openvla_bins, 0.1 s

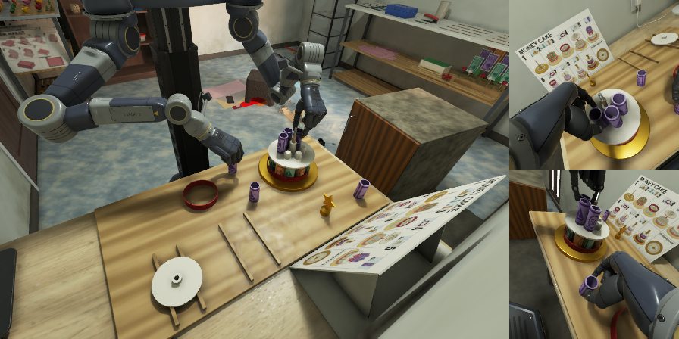R -74 -36 809, 7 54 84, 95 22 -23, 13, tips 15 27 124, 15 66 125, 6 44 71, -10 40 63, -21 39 57. L 143 -124 793, -27 78 56, -36 -62 69, 19, tips 15 -23 124, 15 -70 125, 7 -44 63, -10 -42 56, -22 -42 51. Base. Camera 607, 5 -72 -69

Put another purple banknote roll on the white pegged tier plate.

130 123 122 128 128 128 0 128 128 128 128 127 128 128 128 127 128 128 128 129 129 127 128 126 126 128 128 128 56 128 128 128 128 128 128 128 127 129 128 129 129 128 129 129 128 128 128
